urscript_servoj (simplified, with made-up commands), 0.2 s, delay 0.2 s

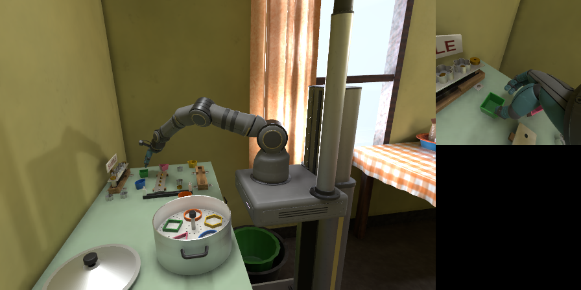R joints 17 65 -35 65 38 17 37, 577 -404 68, 42 5 -91, 12 -99 0, 39, tips 12 14 104, 18 65 105, 4 65 105. Torso joints 577. Base. Camera 356 777 493, -13 -95 -29, -99 14 -4
servoj([0.3039, 1.1349, -0.6071, 1.1344, 0.6557, 0.2905, 0.6407])
rq_move(132)
set_thumb([0.012, 0.014, 0.104])
set_index([0.018, 0.065, 0.105])
set_middle([0.004, 0.065, 0.105])
set_torso([0.577])
set_base([0.000, 0.000, 0.0000])

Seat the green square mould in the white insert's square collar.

servoj([0.3115, 1.2529, -0.6079, 1.0312, 0.6649, 0.2764, 0.6839])
rq_move(72)
set_thumb([0.012, 0.004, 0.104])
set_index([0.018, 0.073, 0.105])
set_middle([0.004, 0.075, 0.105])
set_base([0.000, 0.000, 0.0001])
